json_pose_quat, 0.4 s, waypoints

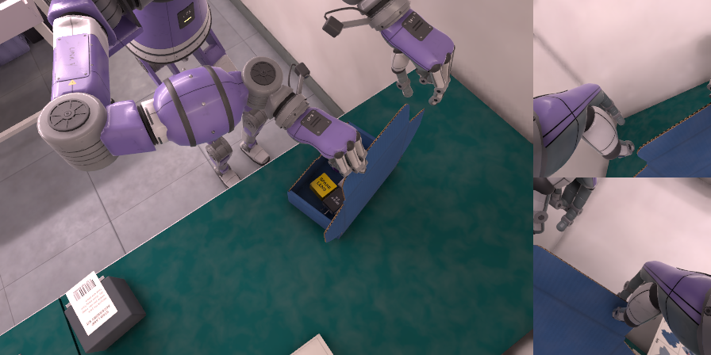R 642 -63 272, 59 4 -81, 80 6 59, 0, tips 18 39 124, 23 52 126, 7 44 67, -10 40 59. L 639 100 321, 33 2 -94, -94 -7 -33, 18, tips 15 -24 124, 15 -70 125, 7 -43 74, -10 -40 66. Base. Camera 745 -299 830, -34 19 -92, 69 72 -10
{"right": {"position": [0.642, -0.063, 0.272], "rotation": [0.214, 0.648, 0.694, 0.227], "gripper": 0.000, "thumb": [0.018, 0.039, 0.124], "index": [0.023, 0.052, 0.126], "middle": [0.007, 0.044, 0.067], "ring": [-0.010, 0.040, 0.059]}, "left": {"position": [0.639, 0.100, 0.321], "rotation": [0.124, -0.721, 0.672, -0.115], "gripper": 0.018, "thumb": [0.015, -0.024, 0.124], "index": [0.015, -0.070, 0.125], "middle": [0.007, -0.043, 0.074], "ring": [-0.010, -0.040, 0.066]}, "base": [0.000, 0.000, 0.000]}

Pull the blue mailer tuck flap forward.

{"right": {"position": [0.620, -0.063, 0.247], "rotation": [0.330, 0.599, 0.641, 0.349], "thumb": [0.017, 0.056, 0.118], "index": [0.020, 0.035, 0.118], "middle": [0.007, 0.045, 0.063], "ring": [-0.010, 0.041, 0.057]}, "left": {"position": [0.642, 0.063, 0.303], "rotation": [0.127, -0.721, 0.671, -0.117], "index": [0.014, -0.070, 0.125], "middle": [0.007, -0.044, 0.073], "ring": [-0.010, -0.040, 0.065]}}
